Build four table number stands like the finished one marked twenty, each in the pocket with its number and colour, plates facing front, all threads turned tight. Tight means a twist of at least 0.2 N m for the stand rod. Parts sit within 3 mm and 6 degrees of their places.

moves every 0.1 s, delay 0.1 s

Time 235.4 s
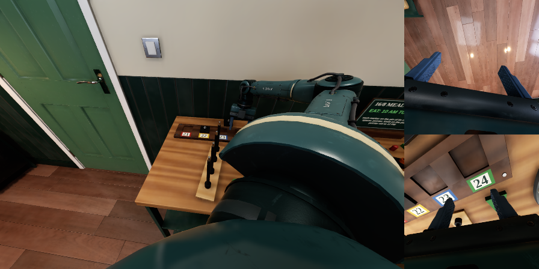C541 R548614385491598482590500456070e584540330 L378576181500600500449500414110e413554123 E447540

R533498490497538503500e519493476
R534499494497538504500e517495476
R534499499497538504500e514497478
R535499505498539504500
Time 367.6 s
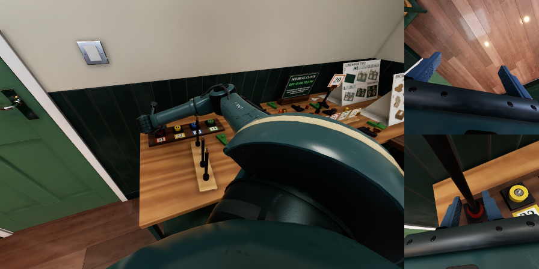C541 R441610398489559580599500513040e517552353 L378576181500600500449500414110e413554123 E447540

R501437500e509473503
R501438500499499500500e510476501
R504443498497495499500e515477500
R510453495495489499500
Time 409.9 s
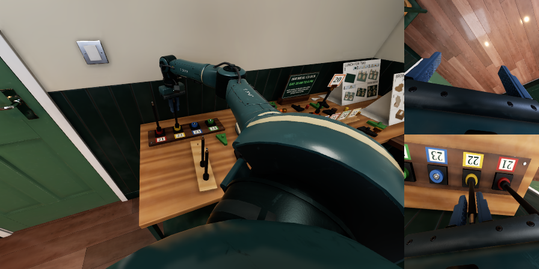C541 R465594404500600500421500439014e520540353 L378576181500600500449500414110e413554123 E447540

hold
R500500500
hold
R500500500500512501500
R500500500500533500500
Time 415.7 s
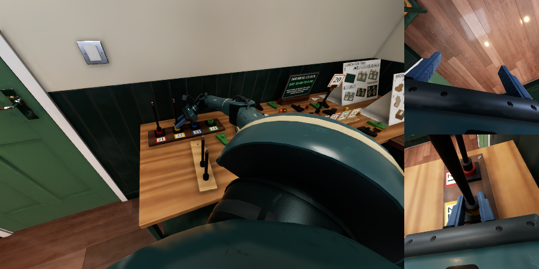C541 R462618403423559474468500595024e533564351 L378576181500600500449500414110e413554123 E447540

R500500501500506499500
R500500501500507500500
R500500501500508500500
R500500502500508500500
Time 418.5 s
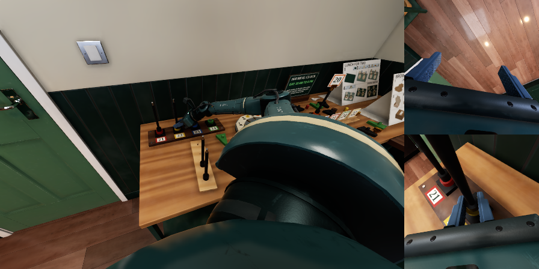C541 R462618404422559521527500596022e557556347 L378576181500600500449500414110e413554123 E447540

R500500500500499500500
hold
hold
hold
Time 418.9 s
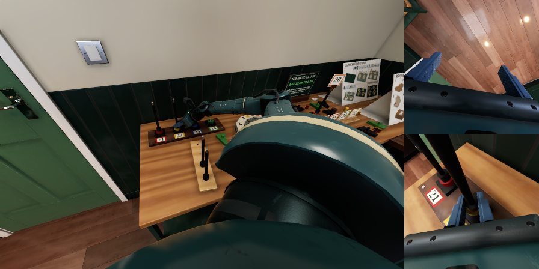C541 R462618404422559521527500596022e557556347 L378576181500600500449500414110e413554123 E447540

hold
R500500500500499500518
hold
R500500500500500500500
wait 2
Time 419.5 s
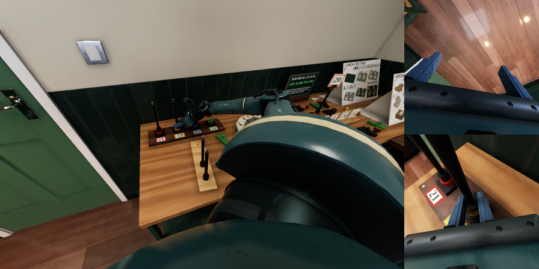C541 R462618404422559521526500597022e557556347 L378576181500600500449500414110e413554123 E447540

hold
hold
hold
hold
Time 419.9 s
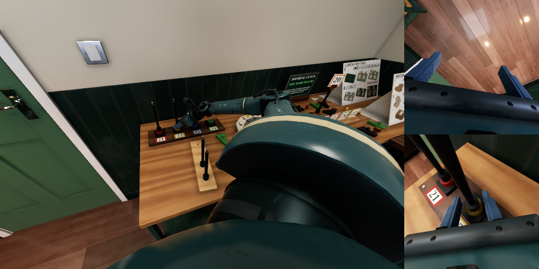C541 R462618404422559521526500597040e557556347 L378576181500600500449500414110e413554123 E447540

hold
R500491500
R500477499
R500461499
R500448500
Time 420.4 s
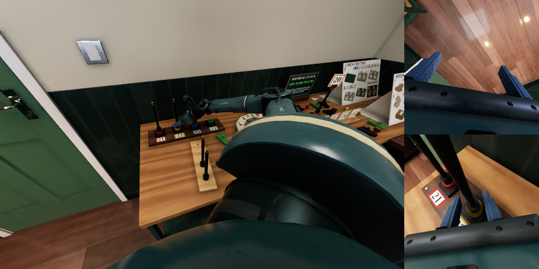C541 R462613404422559521526500597040e559554347 L378576181500600500449500414110e413554123 E447540

R501441500
R501441499
R500440499500499500500
R500439498499497499500
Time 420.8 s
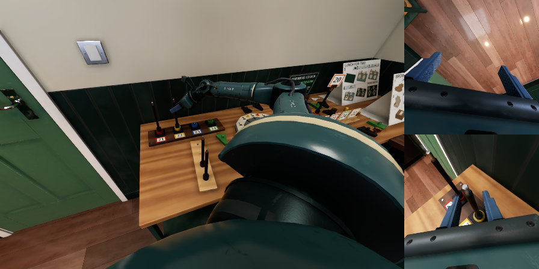C541 R462589404422559521526500597040e563548346 L378576181500600500449500414110e413554123 E447540

R498454485499489496500
R495478466499478491500
R493497454500471487500
R493504449501471487500
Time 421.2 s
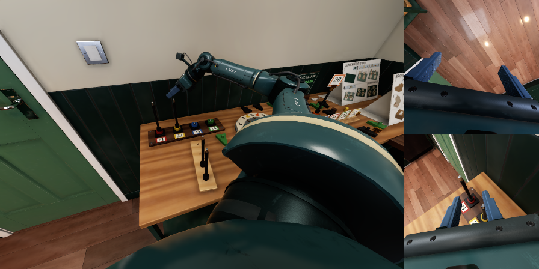C541 R461570397424565507509500600040e561545347 L378576181500600500449500414110e413554123 E447540

R494506449502470487500
R496506453503468487500e479497508
R497506457505466487500e474496509
R498506459507466487500e473497508
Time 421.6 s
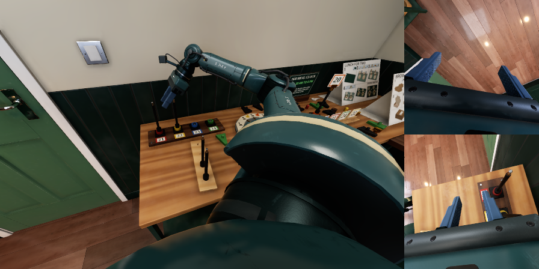C541 R459572375443579478464499593040e553545350 L378576181500600500449500414110e413554123 E447540

R498506459509466488500e472497507
R498505461511466489500e473495504
R498506462512467491500
R497505464512468493500
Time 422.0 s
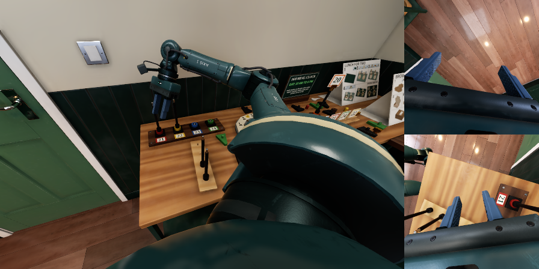C541 R458574358474591467422500562040e541543353 L378576181500600500449500414110e413554123 E447540

R497504470511472494500
R498502479508480496500
R499501487505488499500
R500501495502495500500
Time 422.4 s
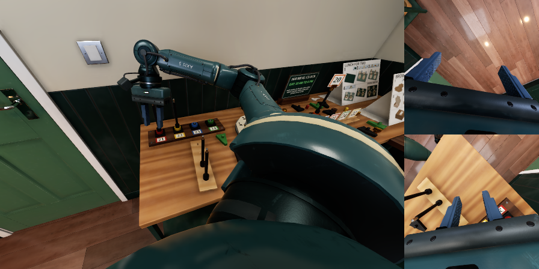C541 R457576345494597476403501526040e532542354 L378576181500600500449500414110e413554123 E447540

R500500499
hold
hold
B499499500
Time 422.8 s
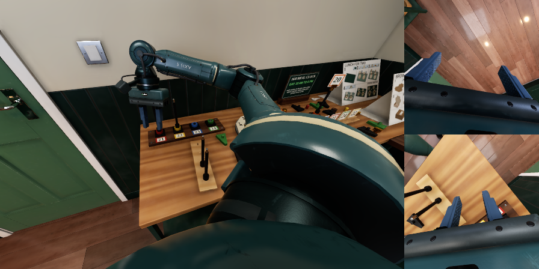C541 R456576343495597477402500521040e532542354 L378576181500600500449500414110e413554123 E447540

B496494500
B492488500
B487482500
B483476500
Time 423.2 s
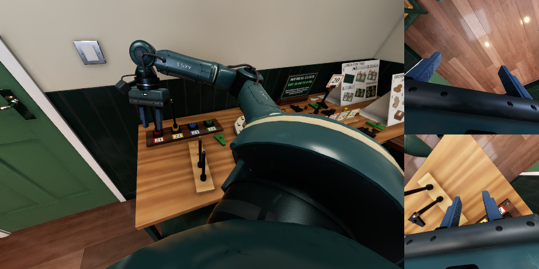C541 R456576343495597477402500521040e531542353 L378576181500600500449500414110e412554123 E447540

B481471499
B479469499
B477467500
B476465500
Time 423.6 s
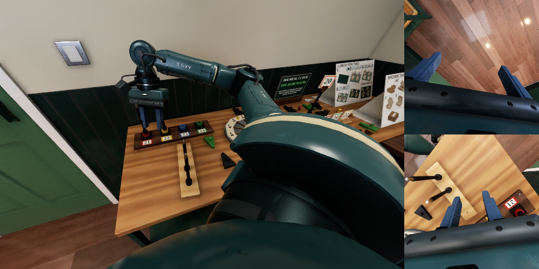C541 R456576343495597477402500521040e530542353 L378576181500600500449500414110e411554122 E447540

B476465500
B477468500
B479470500
B482474499
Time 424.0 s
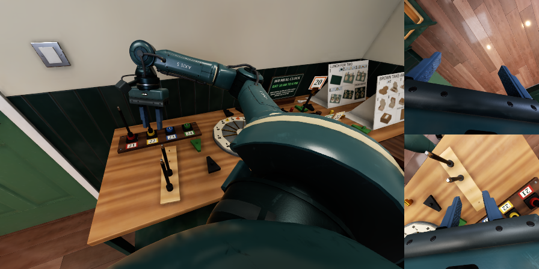C541 R456576343495597477402500521040e530542353 L378576181499600500449500414110e411554123 E447540

B486479499
B489484500
B493490500
B497496500
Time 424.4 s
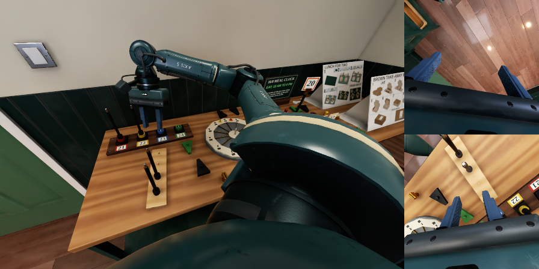C541 R456576343495597477402500521040e531542354 L378576181499600500449500414110e412554123 E447540

hold
hold
hold
hold
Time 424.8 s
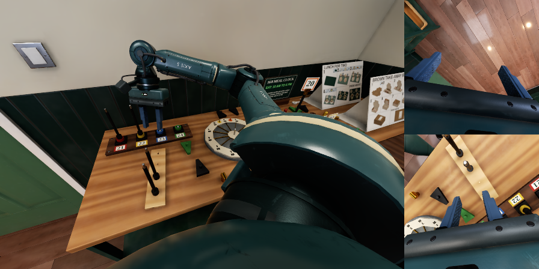C541 R456576343495597477402500521040e532542354 L378576181500600500449500414110e413554123 E447540

hold
hold
R499501490504491500500
R498503479509481499500
R496504471512473499500
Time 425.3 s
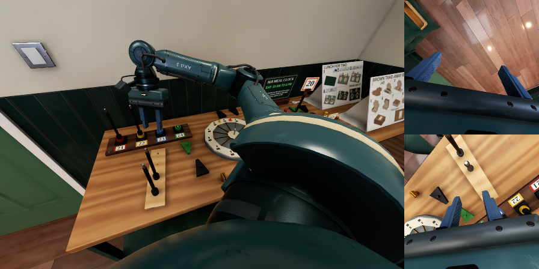C541 R456576342496598479401500516040e531541354 L378576181500600500449500414110e413554123 E447540

R494505467513470501500
R495504472511475502500
R497503481508483501500
R498501491504491501500
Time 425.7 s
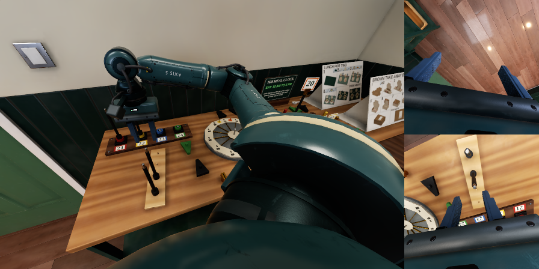C541 R454578329500600497403500476040e523541354 L378576181500600500449500414110e413554123 E447540

hold
R500500500
hold
hold
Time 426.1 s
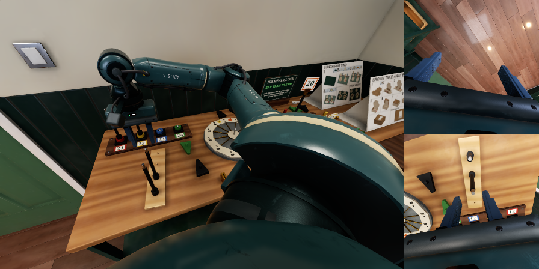C541 R454578327500600500405500469040e522540354 L378576181500600500449500414110e413554123 E447540

hold
R498514501500500499488
R497528502
R497538501
R499541501
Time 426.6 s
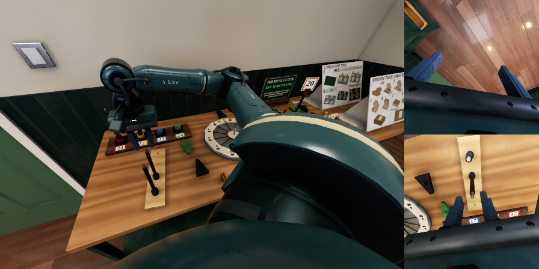C541 R453584327501600500405501469028e521543354 L378576181500600500449500414110e413554123 E447540

R500535500e504512500
R500526500e503507500
R500514500
hold
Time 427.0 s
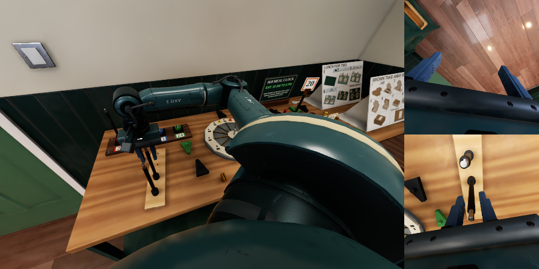C541 R453599327501600500405501469028e523549354 L378576181500600500449500414110e413554123 E447540

hold
R500499500500500500472
hold
hold
